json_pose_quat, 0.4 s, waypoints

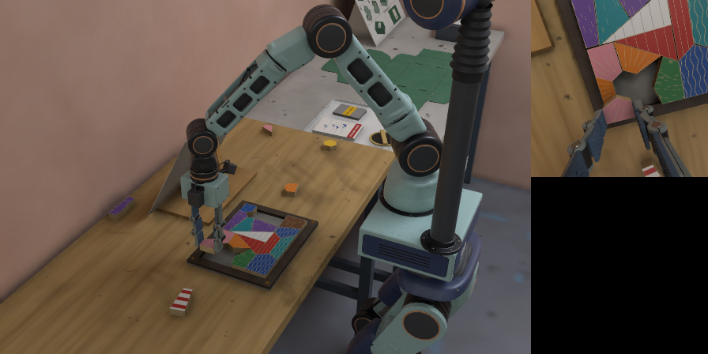R 436 276 65, 0 0 -100, -100 0 0, 40. Base. Camera -299 1390 1086, 39 -75 -54, -89 -46 -1
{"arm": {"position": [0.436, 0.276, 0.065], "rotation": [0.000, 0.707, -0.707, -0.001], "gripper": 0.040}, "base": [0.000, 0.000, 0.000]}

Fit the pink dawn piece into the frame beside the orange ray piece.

{"arm": {"position": [0.433, 0.278, 0.054], "rotation": [0.002, 0.710, -0.704, 0.003], "gripper": 0.034}}
